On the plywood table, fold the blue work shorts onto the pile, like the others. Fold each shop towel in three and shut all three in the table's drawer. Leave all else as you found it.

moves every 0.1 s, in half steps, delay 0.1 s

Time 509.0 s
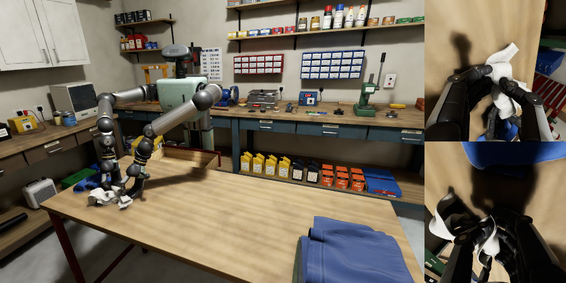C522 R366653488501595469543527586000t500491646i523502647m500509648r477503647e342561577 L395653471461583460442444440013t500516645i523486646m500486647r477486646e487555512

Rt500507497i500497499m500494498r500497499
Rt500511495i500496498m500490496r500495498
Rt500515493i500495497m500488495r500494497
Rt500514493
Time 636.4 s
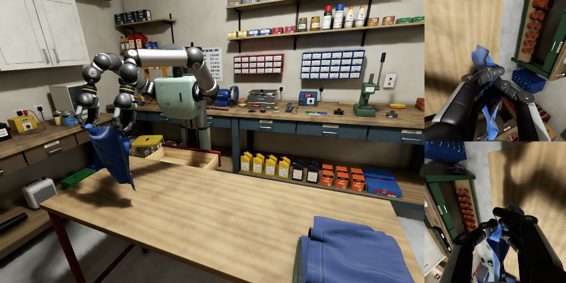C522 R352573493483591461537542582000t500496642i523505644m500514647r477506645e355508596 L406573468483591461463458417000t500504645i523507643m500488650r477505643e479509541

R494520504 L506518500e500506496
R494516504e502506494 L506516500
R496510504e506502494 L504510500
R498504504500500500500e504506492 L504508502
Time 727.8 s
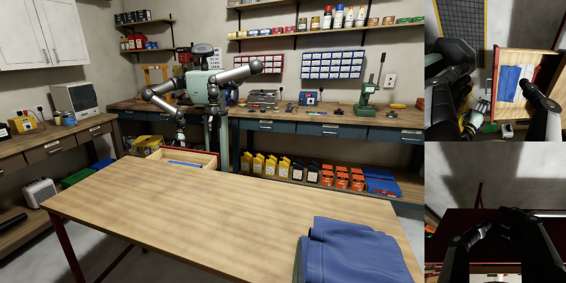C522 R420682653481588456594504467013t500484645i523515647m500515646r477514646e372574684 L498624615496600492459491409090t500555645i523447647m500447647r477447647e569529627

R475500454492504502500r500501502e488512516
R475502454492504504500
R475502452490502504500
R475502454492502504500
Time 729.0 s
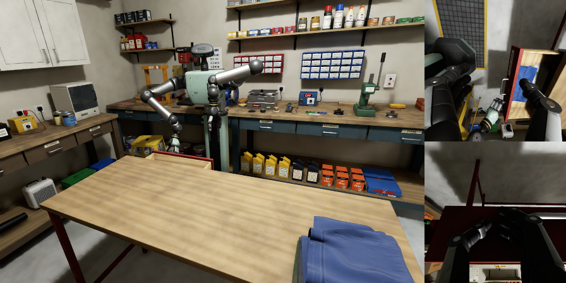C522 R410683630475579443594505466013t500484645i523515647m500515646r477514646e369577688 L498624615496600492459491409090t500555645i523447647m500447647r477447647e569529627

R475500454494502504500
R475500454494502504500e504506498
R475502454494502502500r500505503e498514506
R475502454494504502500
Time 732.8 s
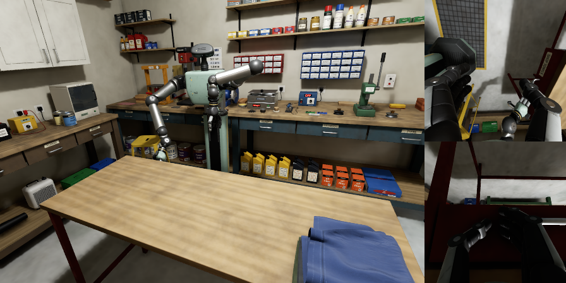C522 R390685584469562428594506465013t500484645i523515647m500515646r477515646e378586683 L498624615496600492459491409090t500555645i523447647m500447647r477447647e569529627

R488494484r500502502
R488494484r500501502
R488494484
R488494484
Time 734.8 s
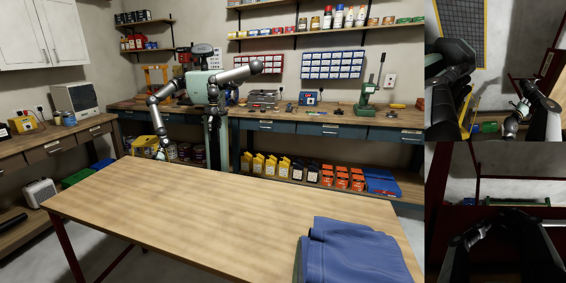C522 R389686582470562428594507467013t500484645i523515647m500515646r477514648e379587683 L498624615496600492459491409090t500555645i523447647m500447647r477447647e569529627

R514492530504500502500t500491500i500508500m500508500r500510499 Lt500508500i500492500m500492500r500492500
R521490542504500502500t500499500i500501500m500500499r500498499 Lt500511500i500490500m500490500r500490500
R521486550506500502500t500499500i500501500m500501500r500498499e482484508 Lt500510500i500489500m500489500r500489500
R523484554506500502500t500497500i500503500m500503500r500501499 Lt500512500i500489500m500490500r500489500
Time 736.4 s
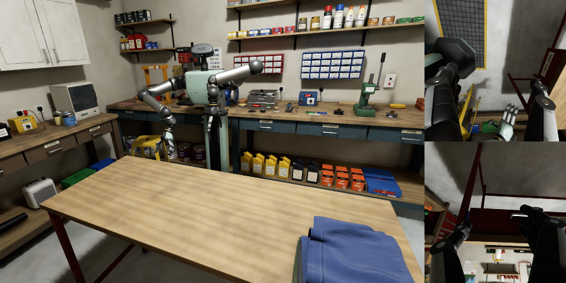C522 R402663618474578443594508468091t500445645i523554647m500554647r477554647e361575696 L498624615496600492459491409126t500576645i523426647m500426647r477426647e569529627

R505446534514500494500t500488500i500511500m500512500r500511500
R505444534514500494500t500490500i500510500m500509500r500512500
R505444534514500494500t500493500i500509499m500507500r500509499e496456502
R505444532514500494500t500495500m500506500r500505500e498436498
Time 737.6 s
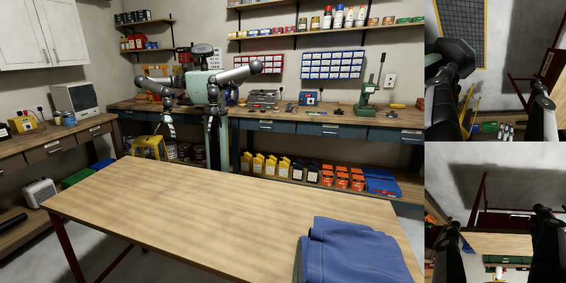C522 R404639634482591462595506470126t500424645i523574646m500574647r477574647e359548697 L498624615496600492459491409126t500576645i523426647m500426647r477426647e569529627

R500498502
hold
hold
hold
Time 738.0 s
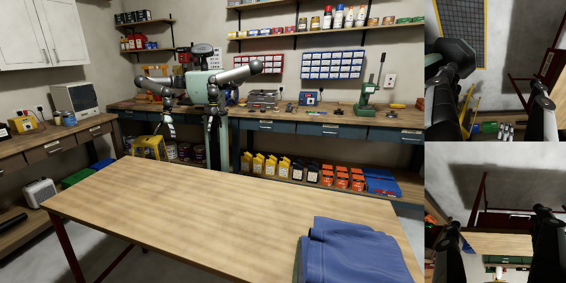C522 R404639634482591462595506470126t500424645i523574646m500574647r477574647e359548697 L498624615496600492459491409126t500576645i523426647m500426647r477426647e569529627

hold
hold
hold
hold
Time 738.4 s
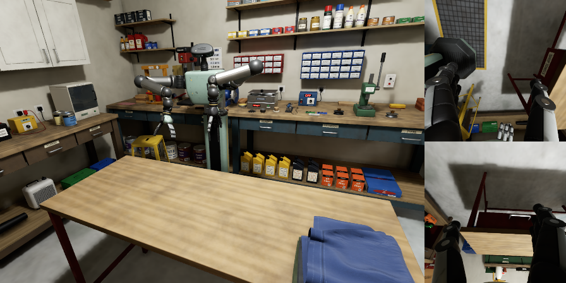C522 R404639633482591462595506470126t500424645i523574646m500574647r477574647e359548697 L498624615496600492459491409126t500576645i523426647m500426647r477426647e569529627

done
